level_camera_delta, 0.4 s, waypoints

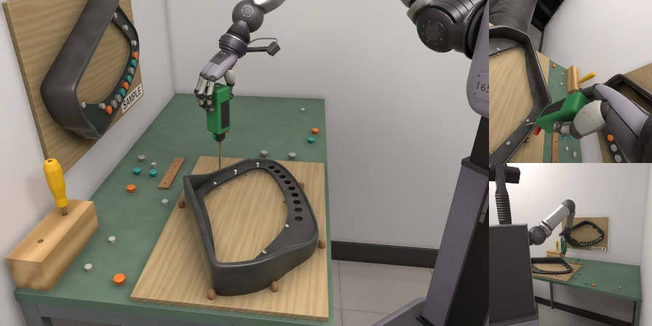R -63 354 900, -4 100 0, -72 -3 -70, 37, tips 14 15 105, 18 64 105, 3 66 106, -11 59 102. Base. Camera 583, -1 49 87, 100 1 0

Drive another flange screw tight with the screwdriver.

R521495522500538500485t499524494i499487497m500492498r501498499 B500500500
